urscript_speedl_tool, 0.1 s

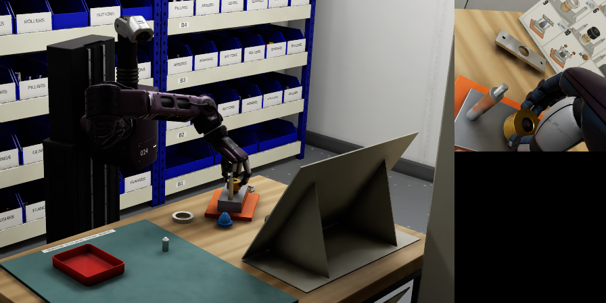R 46 682 1838, -1 100 0, 91 1 -42, 28, tips 14 19 104, 19 59 105, 5 60 105, -9 34 53, -17 33 47. Base. Camera 759, 1 31 95, 100 -4 0

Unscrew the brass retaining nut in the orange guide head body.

speedl(in_tool([0.005, 0.000, -0.005, -0.01, 0.00, -1.96]), a=5)
rq_move(212)
set_thumb([0.000, 0.000, 0.000])
set_index([0.000, 0.000, 0.000])
set_middle([0.000, 0.000, 0.000])
set_ring([0.000, 0.000, 0.000])
set_little([-0.003, 0.001, -0.010])
set_base([0.000, 0.000, 0.00])
